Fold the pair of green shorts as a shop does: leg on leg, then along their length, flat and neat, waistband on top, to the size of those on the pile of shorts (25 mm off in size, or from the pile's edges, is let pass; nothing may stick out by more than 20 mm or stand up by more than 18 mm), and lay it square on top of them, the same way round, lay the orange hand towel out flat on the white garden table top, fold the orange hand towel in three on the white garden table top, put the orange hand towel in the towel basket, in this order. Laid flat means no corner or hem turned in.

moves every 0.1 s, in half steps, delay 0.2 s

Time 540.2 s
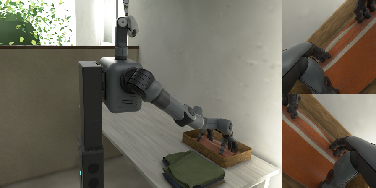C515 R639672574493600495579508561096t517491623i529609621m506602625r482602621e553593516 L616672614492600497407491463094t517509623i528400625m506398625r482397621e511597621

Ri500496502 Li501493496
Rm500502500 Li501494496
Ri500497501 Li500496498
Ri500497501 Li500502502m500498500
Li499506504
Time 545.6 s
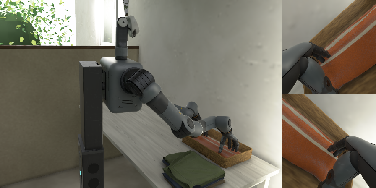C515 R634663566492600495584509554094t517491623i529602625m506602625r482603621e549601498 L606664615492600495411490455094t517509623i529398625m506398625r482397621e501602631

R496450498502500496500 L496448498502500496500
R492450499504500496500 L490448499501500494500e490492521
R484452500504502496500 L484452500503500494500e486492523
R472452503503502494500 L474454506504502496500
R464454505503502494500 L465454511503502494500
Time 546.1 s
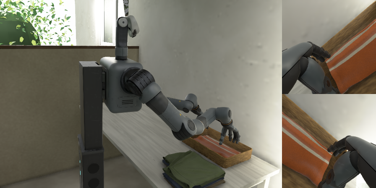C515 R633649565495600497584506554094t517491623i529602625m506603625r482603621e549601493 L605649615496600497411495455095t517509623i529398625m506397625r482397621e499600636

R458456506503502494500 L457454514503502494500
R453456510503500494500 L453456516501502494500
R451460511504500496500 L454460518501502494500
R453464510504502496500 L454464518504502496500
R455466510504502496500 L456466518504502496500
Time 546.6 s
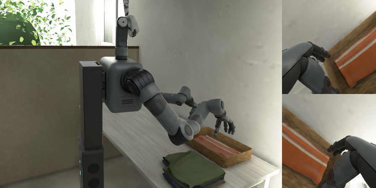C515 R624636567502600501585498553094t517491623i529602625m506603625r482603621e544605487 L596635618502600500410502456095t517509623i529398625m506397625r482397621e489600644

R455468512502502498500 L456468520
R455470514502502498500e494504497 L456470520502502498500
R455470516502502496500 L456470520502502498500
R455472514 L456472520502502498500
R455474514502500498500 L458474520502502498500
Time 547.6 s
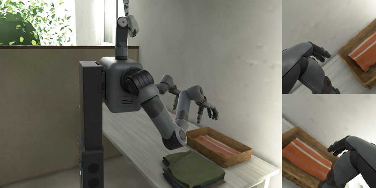C515 R599618574509599505586490550094t517491623i529602625m506603625r482603621e537610485 L571618629510599504409511460095t517509623i529398625m506397625r482397621e465595657

R463488514502500498500 L465488517
R477494508 L479494512
L492498505500500500500
hold
hold
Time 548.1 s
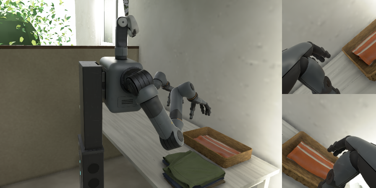C515 R589614578511599507587487548094t517491623i529602625m506603625r482603621e535611488 L562614635512599505409513461095t517509623i529398625m506397625r482397621e453592659

hold
L500502500
R498500500
hold
R500500500
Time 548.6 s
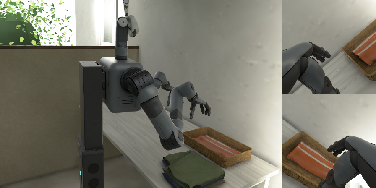C515 R589614578511599507586487549094t517491623i529602625m506603625r482603621e535611488 L562614635512599505409513461095t517509623i529398625m506397625r482397621e453592659

hold
hold
hold
hold
hold
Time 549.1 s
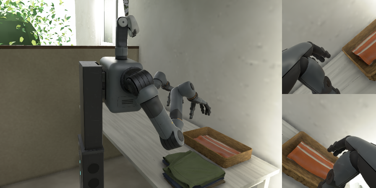C515 R589614578511599507586487549094t517491623i529602625m506603625r482603621e535611488 L562614635512599505409513461095t517509623i529398625m506397625r482397621e453592659

hold
hold
hold
hold
hold
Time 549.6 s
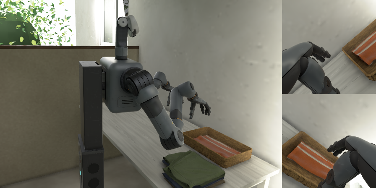C515 R589614578511599507586487549094t517491623i529602625m506603625r482603621e535611488 L562614635512599505409513461095t517509623i529398625m506397625r482397621e453592659

done
